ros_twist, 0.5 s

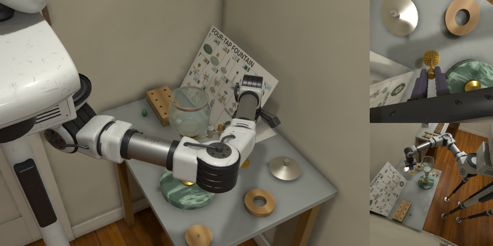R 740 -62 142, 1 0 -100, -80 -60 -1, 15. Base. Camera 103 -743 1063, 38 63 -67, 85 -52 0

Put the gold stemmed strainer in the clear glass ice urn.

twist: {linear: {x: -0.002, y: 0.002, z: 0.279}, angular: {x: 0.00, y: 0.00, z: 0.00}}
gripper: {position: 0.000}
cmd_vel: {linear: {x: 0.000, y: 0.000}, angular: {z: 0.000}}
